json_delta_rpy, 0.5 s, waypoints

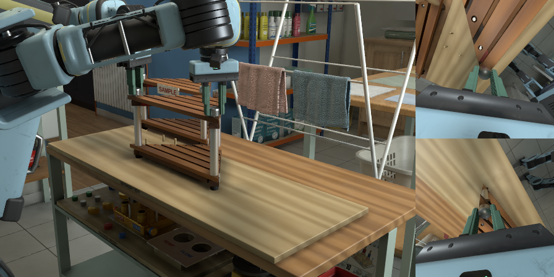R 499 -188 225, 1 0 -100, -96 29 -1, 26. L 442 147 227, 0 0 -100, -86 -51 0, 26. Base. Camera -151 -1176 510, 51 81 -29, 84 -54 0

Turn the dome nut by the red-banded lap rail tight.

{"right": {"position": {"x": 0.6, "y": 0.9, "z": -1.0}, "rotation": {"roll": 0.2, "pitch": -0.1, "yaw": 10.7}, "grip": 0.38}, "left": {"position": {"x": 1.0, "y": -1.9, "z": -1.9}, "rotation": {"roll": -0.4, "pitch": 0.3, "yaw": 12.0}, "grip": 0.37}, "base": {"forward": -0.1, "left": 0.0, "turn_left": 0.0}}
